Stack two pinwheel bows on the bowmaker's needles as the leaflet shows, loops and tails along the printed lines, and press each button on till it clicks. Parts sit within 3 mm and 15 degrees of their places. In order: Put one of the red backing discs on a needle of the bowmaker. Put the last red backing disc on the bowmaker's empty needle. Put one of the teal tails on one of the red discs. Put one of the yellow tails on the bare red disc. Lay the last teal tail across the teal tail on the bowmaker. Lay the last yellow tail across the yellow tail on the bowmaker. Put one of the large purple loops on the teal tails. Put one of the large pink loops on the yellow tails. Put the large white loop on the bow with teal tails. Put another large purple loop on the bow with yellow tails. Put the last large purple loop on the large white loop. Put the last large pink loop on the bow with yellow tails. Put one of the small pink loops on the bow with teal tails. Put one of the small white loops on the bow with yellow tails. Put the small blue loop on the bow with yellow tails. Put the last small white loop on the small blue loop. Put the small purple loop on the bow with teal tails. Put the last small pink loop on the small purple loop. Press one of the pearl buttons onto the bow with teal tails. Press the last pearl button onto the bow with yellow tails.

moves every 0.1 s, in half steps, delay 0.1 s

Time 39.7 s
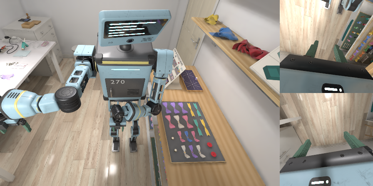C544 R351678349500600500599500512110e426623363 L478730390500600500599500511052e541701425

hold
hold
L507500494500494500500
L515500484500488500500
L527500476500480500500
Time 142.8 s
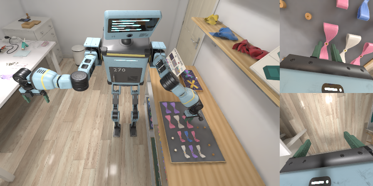C544 R343687410500600500600500507110e420638415 L619736423500600500403500477030e557634424

L500510500
hold
hold
L500500500500500500470
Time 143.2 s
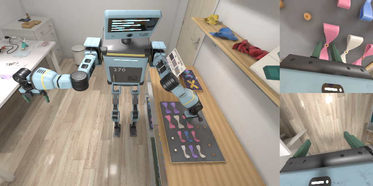C544 R343687410500600500600500507110e420638415 L619738423500600500403500477030e558636424

hold
hold
hold
hold
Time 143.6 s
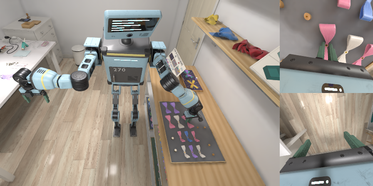C544 R343687410500600500600500507110e420638415 L619738423500600500403500477012e558636424

hold
L500482500
L499462502
L503440503
L508428509
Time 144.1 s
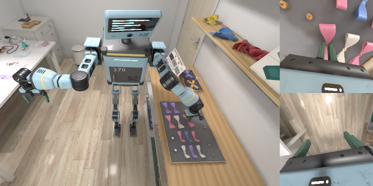C544 R343687410500600500600500507110e420638415 L619730423500600500403500477011e556631424

L523430527500502500500e511450506
L537444546500504500500
L550464565501506503500
L557482576501506503500
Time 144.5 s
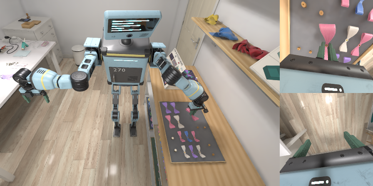C544 R343687410500600500600500507110e420638415 L626718432500600500402500480011e561622426

L558496583500506500500e569494519
L557500587501506498500e571498522
L555500588500506500500e571498526
L550500589500506500500
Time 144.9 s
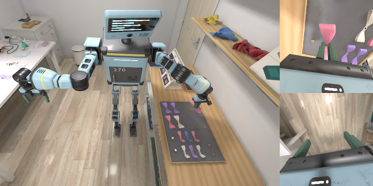C544 R343688410500600500600500507110e420638415 L637717449499600500401499484011e572621429

L550498591500506500500
L544502593500506500500
L543500593501508498500e567504540
L538500593501508498500e566504543
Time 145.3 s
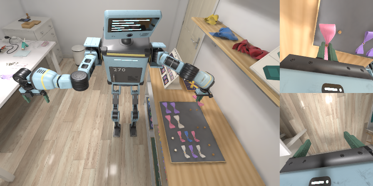C544 R343688410500600500600500507110e420638415 L648717472499600500401499490011e591622438

L535500596500506500500e564508547
L532500598500506500500e561508550
L530500599500508500500e558506553
L527500600500508500500
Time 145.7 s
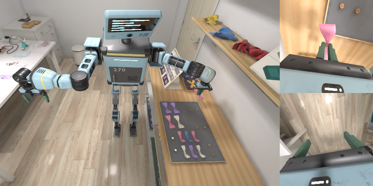C544 R343687410500600500600500507110e420638415 L655717493499600500400499495011e605624449

L523498601501506498500
L519500601501506498500
L517500601500506500500
L514500602500506500500e544508570
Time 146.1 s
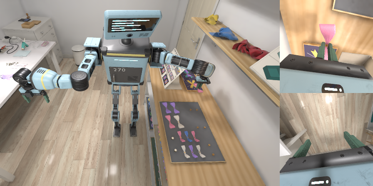C544 R343687410500600500600500507110e420638415 L660717515500600500400500500011e616627462

L510500603500506500500
L506502601500506500500
L505504597
L503510585501504498500
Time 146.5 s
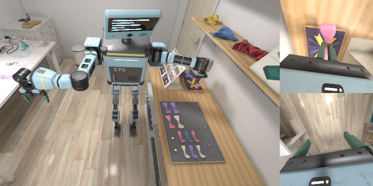C544 R343688410500600500600500507110e420638415 L661717535499600500400499504011e622629474

L500518561
L500526536500502500500
L499526515
L499522504
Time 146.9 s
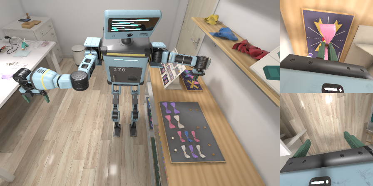C544 R343687410500600500600500507110e420638415 L661722547499600500400499506011e626633487

L500512500
L500504500
hold
hold
hold
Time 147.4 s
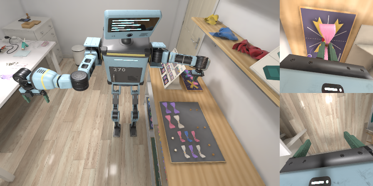C544 R343687410500600500600500507110e420638415 L661724547500600500400500506011e627633488

L500502500
L500506500
L502510501
L502510501
L500510500
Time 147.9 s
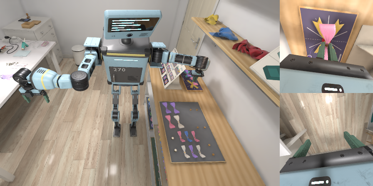C544 R343687410500600500600500507110e420638415 L661726547500600500400500506011e627634488

L498512499
L500512500
L499510502
L500510500
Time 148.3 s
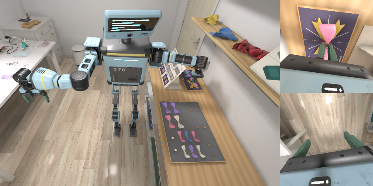C544 R343687410500600500600500507110e420638415 L661728547499600500400499506011e627634490

L500512500
L500512500
L500510500
L501510498
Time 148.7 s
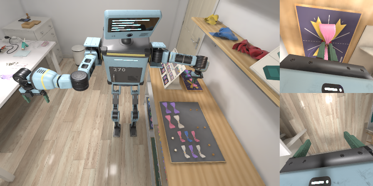C544 R343687410500600500600500507110e420638415 L661731547499600500400499506011e627635491

L500510500
L500506500
L500504500
L500502500
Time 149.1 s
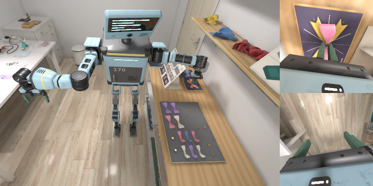C544 R343687410500600500600500507110e420638415 L661732547499600500400499506011e627635492

hold
hold
L500500500500502500510
L500500500500502500506
L500500500500500500500
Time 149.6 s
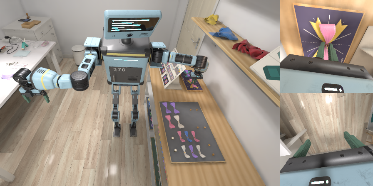C544 R343687410500600500600500507110e420638415 L661732547499600500400499507021e627635492

hold
hold
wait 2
L500480500
L500460500
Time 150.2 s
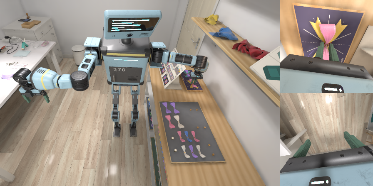C544 R343687410500600500600500507110e420638415 L661732547499600500400499507017e627635492

L499448496
L500444487500500500513
L499452460500498500500
L498466432500494500500e479474438
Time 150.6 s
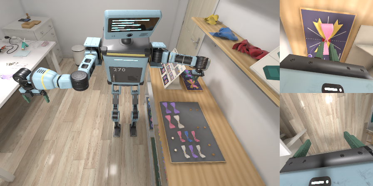C544 R343687410500600500600500507110e420638415 L661720545500600500400500506024e625632482

L497480410499492502500
L492490398499492502500
L489498395500492500500
L487500394500492500500
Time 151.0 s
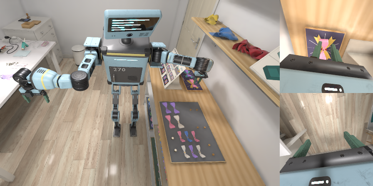C544 R343688410500600500600500507110e420638415 L660717524500600500400500501030e618627466

L483500395500492500500
L480498396500492500500e449484432
L476498397500490500500e447482438
L474500396499490502500e444486441
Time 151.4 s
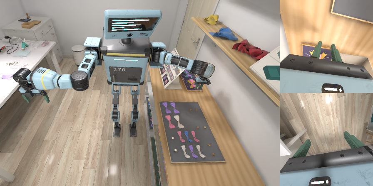C544 R343688410500600500600500507110e420638415 L657716502500600500400500494030e607624451

L471498397499490502500e441488444
L468500401500490500500e438492447
L464500399500490500500e434492450
L460500400500490500500e433492454
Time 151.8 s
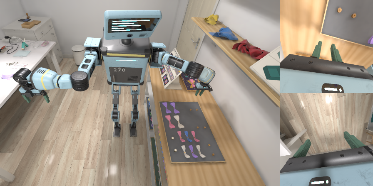C544 R343687410500600500600500507110e420638415 L650716479500600500401500486030e593622440

L457500403500490500500e432494458
L454498404500490500500e429496461
L452496406500490500500e429494467
L449500407500492500500e429498472
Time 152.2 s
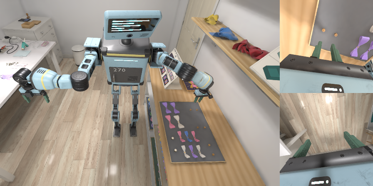C544 R343687410500600500600500507110e420638415 L640716458500600500402500478030e577621431

L447498408500492500500e430498476
L443500411499492502500e429500478
L441500412500492500500e428500482
L440500416500492500500
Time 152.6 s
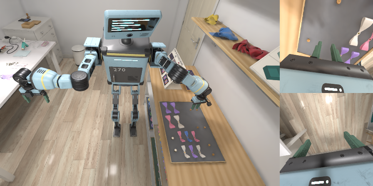C544 R343688410500600500600500507110e420638415 L629716438500600500404500472030e561621426

L445498426500494500500
L454500442500494500500
L467500459
L479500474
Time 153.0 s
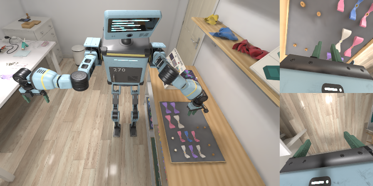C544 R343688410500600500600500507110e420638415 L618716424500600501405500468030e551622425

L491500489
hold
L500500500
hold
B499500499
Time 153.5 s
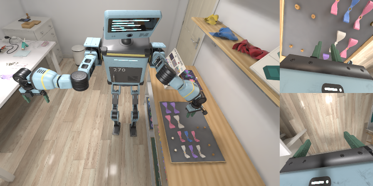C544 R343687410500600500600500507110e420638415 L615716420500600500405500467030e549622424

B491497491
B478492478
B468488468
B467488467
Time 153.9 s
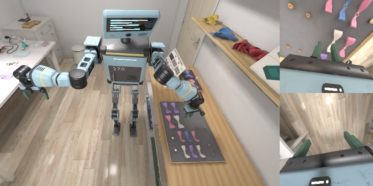C544 R337688421500600501600500503110e415638421 L609716420499600501404500472030e544622427

B476492477
hold
hold
hold
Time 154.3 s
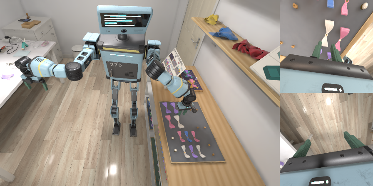C544 R329687439500600500600500497110e405638436 L600716422500600500403500477030e534622432

hold
hold
hold
hold
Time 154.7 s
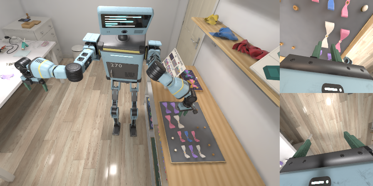C544 R328687438500600500600500497110e405638435 L600715422500600500403500477030e534622432

hold
hold
hold
L500516502
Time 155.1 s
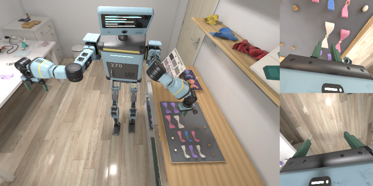C544 R329687438500600500600500497110e405638435 L600716422500600500403500477030e534622432

L498536501
L498552501
L500556502
L500548502
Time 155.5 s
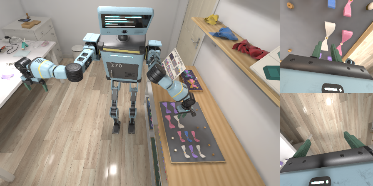C544 R329688438500600500600500497110e405638435 L600726422500600501403500477030e536629431

L500532500e511516498
L500516500
L500504500
hold
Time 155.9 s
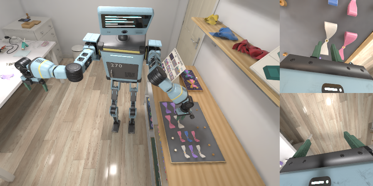C544 R329687438500600500600500497110e405638435 L600730422500600500403500477030e537631431

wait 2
L499510498
L499520496
L499528496
L500530498
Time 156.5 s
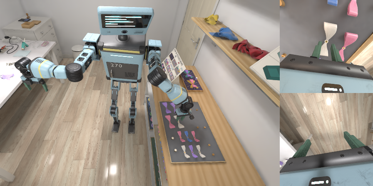C544 R329687438500600500600500497110e405638435 L600732422500600500403500477030e537633431

L500526500
L500518502
L498508500
hold
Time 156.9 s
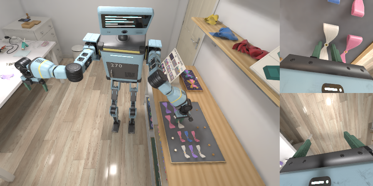C544 R329687438500600500600500497110e405638435 L600738421500600501403500477030e538637431

L500502500
L500502500500500500470
hold
hold
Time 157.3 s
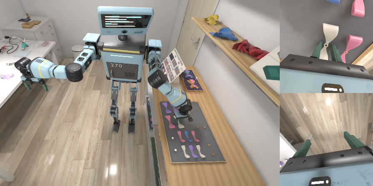C544 R329687438500600500600500497110e405638435 L600738421500600500403500477019e538637431

hold
hold
hold
L500482500
L502460500
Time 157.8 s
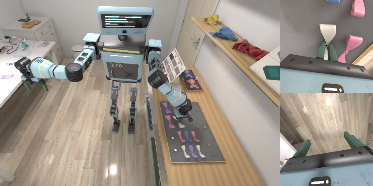C544 R329688438500600500600500497110e405638435 L600738421500600500403500477012e538636431

L506434501500498500500e493452503
L512422509e497444503
L531426526500496500500e511448505
L549446544500492500500
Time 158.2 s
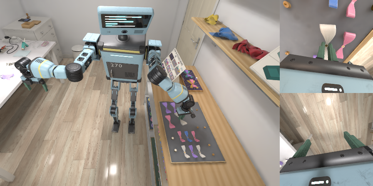C544 R329688438500600500600500497110e405638435 L602723423500600500403500476012e538625431

L566466559500490502500
L576486569502490500500
L579496576500490500500e576498509
L576500579500488500500e581502513
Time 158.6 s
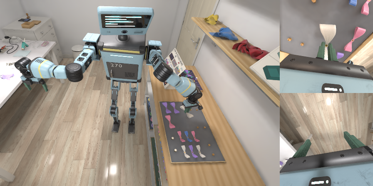C544 R329687438500600500600500497110e405638435 L614717434500600500405500470012e547623432

L574500581500488500500e578504516
L571500582500488498500e577508520
L569498584500488498500e576506526
L564500587500488500500e577510530
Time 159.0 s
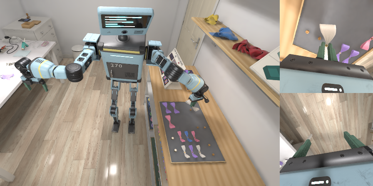C544 R329687438500600500600500497110e405638435 L632716454500600500408500460012e569624437

L561500590500488500500e574510534
L556502593500486500500e573510538
L554500593500486498500e571510541
L552500596500486498500e566510544
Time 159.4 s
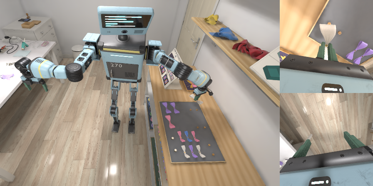C544 R329688438500600500600500497110e405638435 L645717475500600500413500451012e586627446

L547500597500488500500e566512550
L542500600500488500500e563512554
L538500601500486500500e561512557
L534500602500486500500e558512561
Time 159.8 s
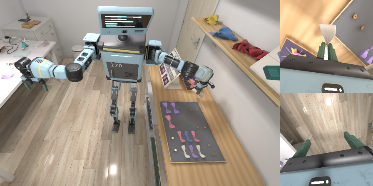C544 R329687438500600500600500497110e405638435 L654717493500600500417500444012e596629454

L531498604500486498500e555512564
L526500607500486498500
L522500608500486500500
L518500607500488500500
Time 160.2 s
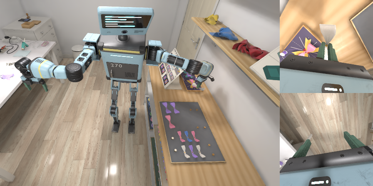C544 R329687438500600500600500497110e405638435 L661717516500600500424500435012e608631468

L514500606500488498500
L510500607500488498500
L506498608500488500500
L501498609500488500500
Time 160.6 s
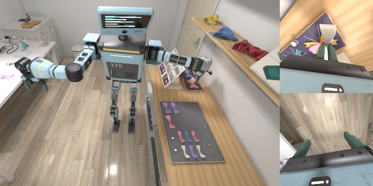C544 R329687438500600500600500497110e405638435 L664717543500600500431500428012e619636489

L499500609500488500500
L495500608500488498500
L491500609500488498500
L490500606500490500500
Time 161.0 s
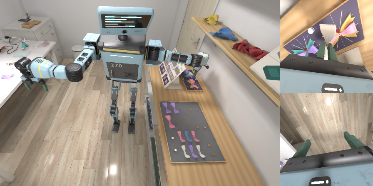C544 R329687438500600500600500497110e405638435 L663716567500600500438500422012e622638509

L487502600500490500500
L485506591500492498500
L488514567500494498500
L492522541502496500500
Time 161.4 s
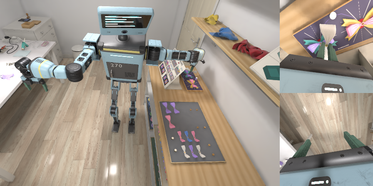C544 R329687438500600500600500497110e405638435 L660717588500600500443500418012e621640526

L498524518502498500500
L501520504
L500512500
hold
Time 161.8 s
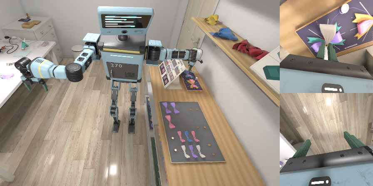C544 R329687438500600500600500497110e405638435 L660722592500600500444500417012e621641530

hold
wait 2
L498502500
L496506501
L495508503
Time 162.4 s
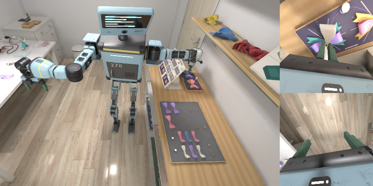C544 R329687438500600500600500497110e405638435 L659723592500600500444500417012e621641530

L495510503
L495510503
L493510503
L496510501
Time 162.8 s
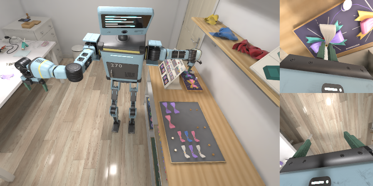C544 R329687438500600500600500497110e405638435 L658725592500600500444500417012e621641531

L500510500
L500510500
L500510500
L500512500
